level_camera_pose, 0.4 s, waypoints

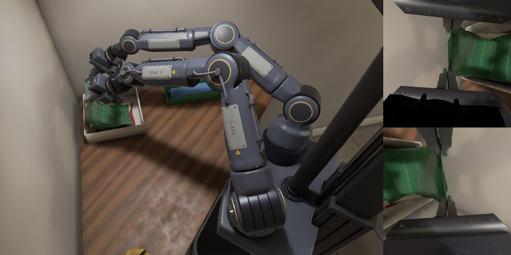R -351 690 769, -76 64 -12, -62 -77 -16, 2. L -326 693 665, -78 61 11, 62 77 16, 2. Base. Camera 889, 3 78 62, 100 -4 0
R412673442424564488438423484002 L418673416422561511562577516002 B500500500

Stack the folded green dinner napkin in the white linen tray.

R411680443425565488437424484004 L417680417422562512563576517004
